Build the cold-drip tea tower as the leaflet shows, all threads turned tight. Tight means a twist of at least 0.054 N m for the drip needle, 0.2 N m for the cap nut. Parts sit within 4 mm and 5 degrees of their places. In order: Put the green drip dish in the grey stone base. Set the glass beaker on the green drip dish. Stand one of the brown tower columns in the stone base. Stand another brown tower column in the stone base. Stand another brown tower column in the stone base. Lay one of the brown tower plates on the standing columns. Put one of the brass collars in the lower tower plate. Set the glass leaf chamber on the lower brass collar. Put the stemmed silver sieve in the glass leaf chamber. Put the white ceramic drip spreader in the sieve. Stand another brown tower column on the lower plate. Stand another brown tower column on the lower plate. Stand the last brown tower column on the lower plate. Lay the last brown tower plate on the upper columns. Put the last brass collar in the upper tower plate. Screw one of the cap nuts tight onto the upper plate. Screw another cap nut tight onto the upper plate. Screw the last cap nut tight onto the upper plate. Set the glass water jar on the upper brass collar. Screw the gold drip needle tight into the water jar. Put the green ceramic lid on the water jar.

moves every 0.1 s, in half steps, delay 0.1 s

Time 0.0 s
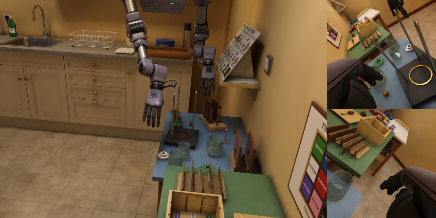C523 R499642549500600500489500401096t515488623i526605624m505606625r484606622l460602603e466553637 L564632632500600500511500599096t515512623i526395624m505394625r484394622l460398603e565568735

hold
R498500500
R493500496496502501500
R480502489489502501500
R466502481483504504500
R451502473476504506500
R441500471469504507500
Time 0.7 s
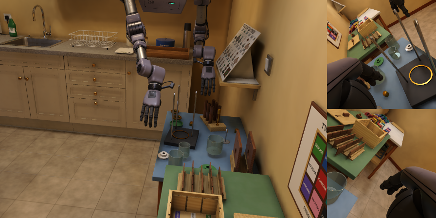C523 R495642546498600493488493401096t515488623i526605624m505606625r484606622l460602603e465556639 L564632632500600500511500599096t515512623i526395624m505394625r484394622l460398603e565568735

R429496472465504510500
R419490476460502511500
R416482483456496512500
R413476493453490513500
R423462503454486511500
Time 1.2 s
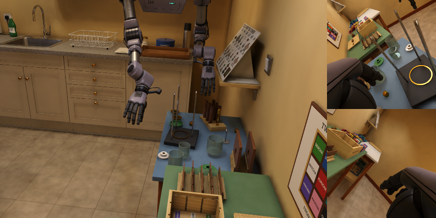C523 R475639538490591460489459409096t515488623i526605624m505606625r484606622l460602603e460566649 L564632632500600500511500599096t515512623i526395624m505394625r484394622l460398603e565568735

R441440506451480504500
R461424515453472497500e484538570
R476420531463464493500e484534572
R485428552477458494500
R486438571490456498500
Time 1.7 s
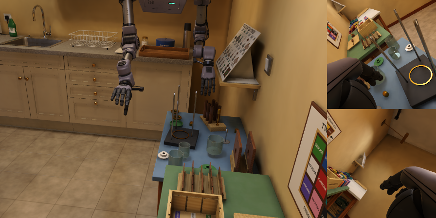C523 R462623540501568427507427432096t515488623i526605624m505606625r484606622l460602603e455577667 L564632632500600500511500599096t515512623i526395624m505394625r484394622l460398603e565568735

R486456589504456501500
R479472600517462504500
R467484609531472508500
R455490614541482510500
R444490618547494512500
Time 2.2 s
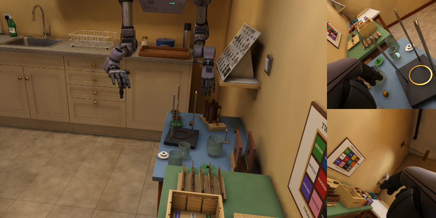C523 R457613564525574438532433433096t515488623i526605624m505606625r484606622l460602603e450583688 L564632632500600500511500599096t515512623i526395624m505394625r484394622l460398603e565568735

R434488615548508514500
R428484614548518514500
R427476612544528513500
R426468605540534514500
R431464596534538513500
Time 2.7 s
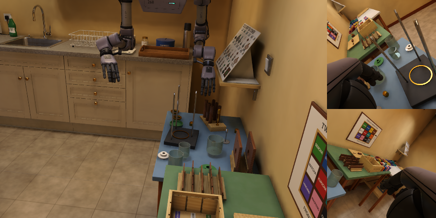C523 R439610597512596473530470409096t515488623i526605624m505606625r484606622l460602603e445583708 L564632632500600500511500599096t515512623i526395624m505394625r484394622l460398603e565568735

R437462585528538511500
R446464575522536510500
R457468564516532508500
R467472549511526507500
R477480533507518504500
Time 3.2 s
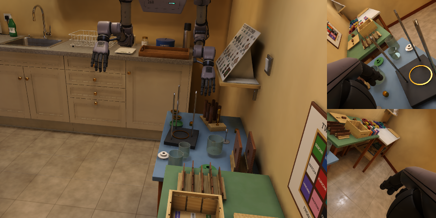C523 R424601619498600494500494400096t515488623i526605624m505606625r484606622l460602603e442581720 L564632632500600500511500599096t515512623i526395624m505394625r484394622l460398603e565568735

R487490517505510503500
R496496507
hold
hold
hold
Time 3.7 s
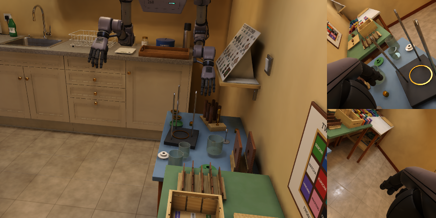C523 R421598625495600498491498400096t515488623i526605624m505606625r484606622l460602603e442581722 L564632632500600500511500599096t515512623i526395624m505394625r484394622l460398603e565568735

hold
Lr501511501l500502501
Lr504542494l505524507
Lr505563467l511553495
Lr503551447l512560467
Lr501522457l507538454
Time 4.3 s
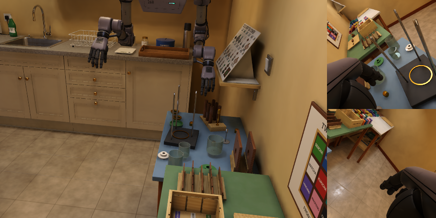C523 R421598624495600498491498400096t515488623i526605624m505606625r484606622l460602603e443581721 L564632632500600500511500599096t515512623i526395624m505394625r489450603l469439606e565568735

Lr500504479l502510466
Lr500501493l499499485
Lr500500495l500499494
L498488493t500497501i500503501m500504500l500500496
L492468482t500495502m500503501
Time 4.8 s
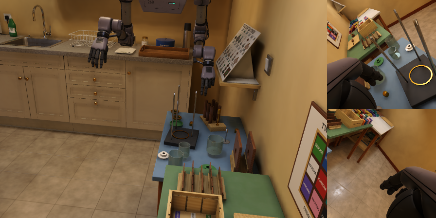C523 R421598624495600498491498400096t515488623i526605624m505606625r484606622l460602603e443581721 L564632632500600500511500599096t515512623i526395624m505394625r489461567l473462561e565568735

L487444468t500480504i499510503m500510501r500500498l500500497
L485426459500502500500t500499500i500501500m500502499r500499500l500500499
L489416452t500491502i500504501m500503500r500500499
L496418450t500508498i500497498m500497499r500500501l500500501
L501418445500502498500t500505499
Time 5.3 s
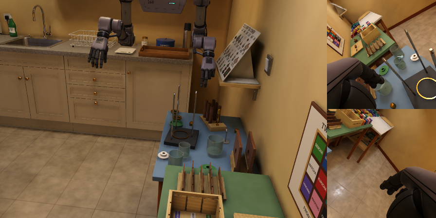C523 R420598624495600498491498400096t515488623i526605624m505606625r484606622l460602603e443581721 L561615622500600500511500599084t515501626i525404627m505400626r489460565l473462559e562573728

L506424444501502496500
L506436452500502494500
L501454463495500495500
L498474477495500497500
L499490489
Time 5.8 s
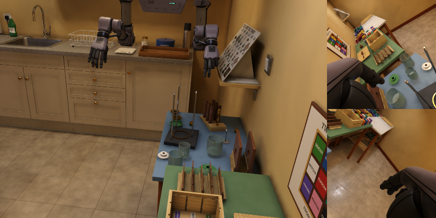C523 R420598624495600498491498400096t515488623i526605624m505606625r484606622l460602603e443581721 L562598610504600498512502599092t515508624i525403627m505399625r489460566l473462559e563580710

R500500500
hold
hold
B501498501
B503494505
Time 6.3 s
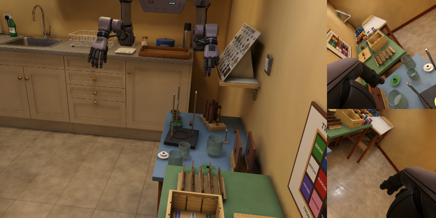C523 R420598624495600498491498400096t515488623i526605624m505606625r484606622l460602603e442581721 L562598609504600497513502599092t515508624i525403627m505399625r489460566l473462559e562581709

B505489510
B508483515
B510476519
L498500500 B513471524
B516466528
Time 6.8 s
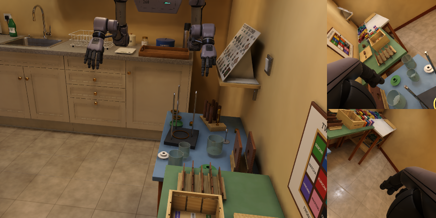C523 R415598617495600498496498400096t515488623i526605624m505606625r484606622l460602603e434581716 L557598610504600497508502600092t515508624i525403627m505399625r489460566l473462559e554580709

B518461532
B520457536
B523452541
B526447545
B527445546
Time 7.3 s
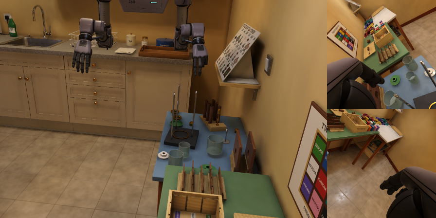C523 R404598598495600497510498400096t515488623i526605624m505606625r484606622l460602603e411581699 L546598609504600498494502600092t515508624i525403627m505399625r489460566l473462559e531580707

B528443549
B530439552
B531436554
B532434555
B533433556
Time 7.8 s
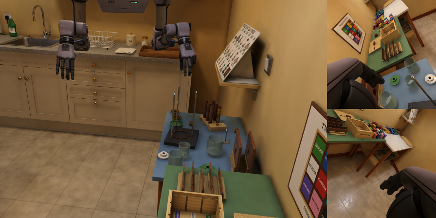C523 R393598568496600497528498404096t515488623i526605624m505606625r484606622l460602603e381581670 L530598606505600499476502597092t515508624i525403627m505399625r489460566l473462559e497580700

B534433557
B533434557
B533435556
B532435555
B531437554
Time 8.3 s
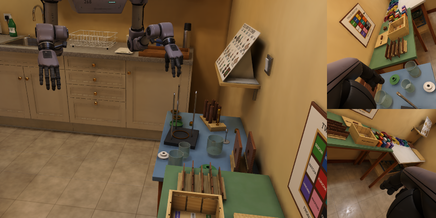C523 R387598532496600496548498412096t515488623i526605624m505606625r484606622l460602603e354581629 L513598598505600500456502590092t515508624i525403627m505399625r489460566l473462559e461580683

B531437553
B529440551
B528442549
B527445546
B525449543
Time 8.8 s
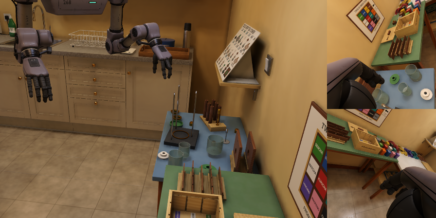C523 R388598500497600495563498423096t515488623i526605624m505606625r484606622l460602603e337581588 L499598588505600501439502580092t515508624i525403627m505399625r489460566l473462559e432580662

B522454539
B520458536
B517464531
B514469526
B512473522
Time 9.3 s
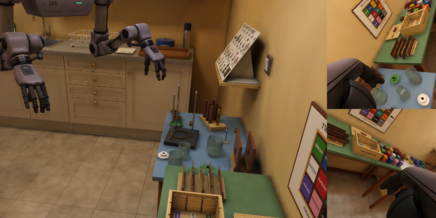C523 R393598478498600495573498432096t515488623i526605624m505606625r484606622l460602603e330581557 L492598580505600501429502571092t515508624i525403627m505399625r489460566l473462559e414580643

B510478518
B507484514
B504490509
hold
hold
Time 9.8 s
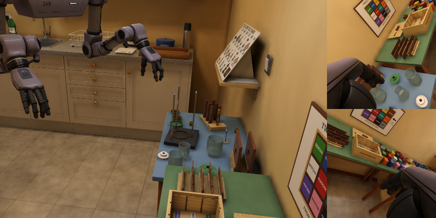C523 R396598469498600495577498436096t515488623i526605624m505606625r484606622l460602603e329581543 L488598577505600502426502567092t515508624i525403627m505399625r489460566l473462559e407580634

hold
R500504500 L500504500
R500516500e500516500 L500516500e500516500
R500534500e500534500 L500534500e500534500
R500548500e500544500 L500548500e498544501
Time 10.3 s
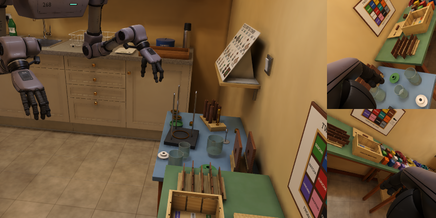C523 R396600469498600495577498436096t515488623i526605624m505606625r484606622l460602603e328581543 L489600577505600502426502567092t515508624i525402627m505399625r489460566l473462559e407581634

R500552500e497542503 L500554500e495542503
R500546500e498540501 L500548500e498540501
R500542500e500542500 L500542500e500542500
R500536500e502544499 L500536500e502542499
R500528500e505544495 L500526500e505542497
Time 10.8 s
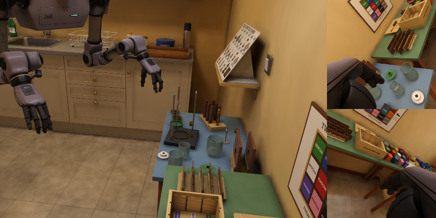C523 R396613469498600495577498436096t515488623i526605624m505606625r484606622l460602603e328593543 L489613577505600502426502567092t515508624i525402627m505399625r489460566l473462559e406593634

L500512500
hold
hold
hold
hold
L509510523500494498500
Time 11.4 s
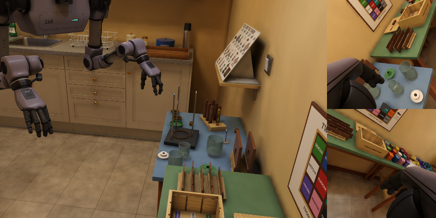C523 R396615469499600495577498436096t515488623i526605624m505606625r484606622l460602603e328598543 L489615577505600502426502567092t515508624i525402627m505399625r489460566l473462559e407598634

L518522550503486497500
L520534575505480497500
L518544585503478497500
L517552591502476499500
L515558590504476499500
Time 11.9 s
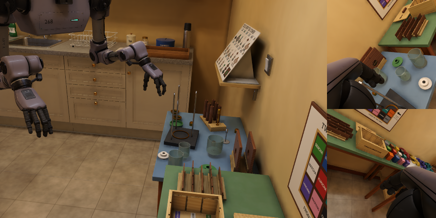C523 R396615469499600495577498436096t515488623i526605624m505606625r484606622l460602603e328598542 L493622591506600505418502557092t515508624i525402627m505399625r489460566l473462559e411590657

L518562583504474499500
L521568581506472500500
L526566579506472500500
L528568577509472498500
L534568577509476496500
